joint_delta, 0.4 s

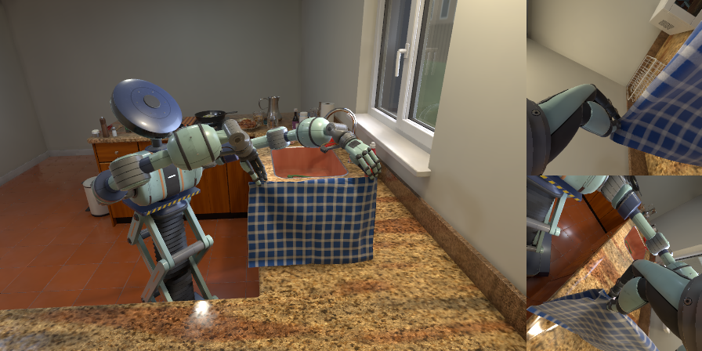R joints 118 10 -90 69 -43 76 97, 524 94 317, 38 20 -90, -70 71 -13, 0, tips 14 36 126, 22 51 126, 3 50 127, -12 47 121. L joints 109 42 -92 51 109 -40 -45, 802 359 325, 61 10 -79, -64 64 -42, 0, tips 17 -46 123, 22 -58 127, 4 -53 126, -13 -49 122. Torso joints 387. Camera 1242 -621 771, -64 66 -39, 73 68 -3

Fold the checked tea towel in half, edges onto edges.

R507464484612477386600501t503527490i497486494m502491495 L485663498664516526493500t501481491i498518492m500508496r500500500
